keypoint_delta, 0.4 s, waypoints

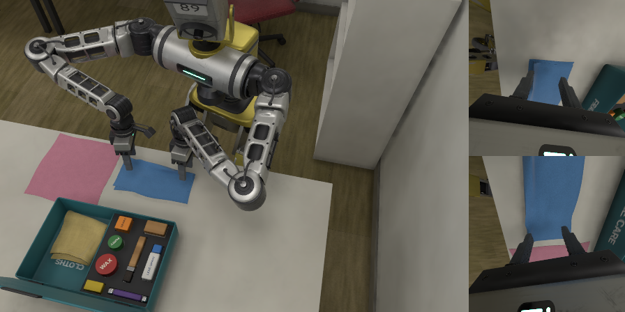R -336 1063 723, -2 98 -17, 3 -17 -98, 56. L -156 1067 683, -6 98 -21, -26 -22 -94, 50. Base. Camera 1132, 0 82 57, 100 0 0

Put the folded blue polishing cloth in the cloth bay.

R521497474473497509544510527 L543469435490508524490496526 B500500500
